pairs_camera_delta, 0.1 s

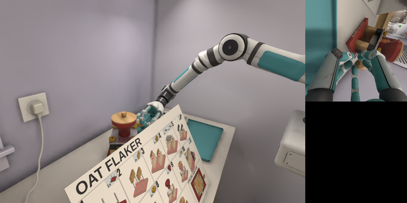R -45 117 822, -54 66 -52, -71 -69 -15, 30, tips 0 -21 145, 18 -6 144, 18 17 146, -17 16 146, -17 -6 144. Base. Camera 1259, 4 -93 -36

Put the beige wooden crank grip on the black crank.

position x=-13 y=+2 z=+5 rotation rx=+11.6 ry=-12.0 rz=+2.6 grip=-15 index index_x=+0 index_y=+0 index_z=+0 middle middle_x=-6 middle_y=-2 middle_z=-2 ring ring_x=+6 ring_y=-1 ring_z=-1 little little_x=+0 little_y=+0 little_z=+0 | base forward=+0 left=+0 turn_left=+0.0
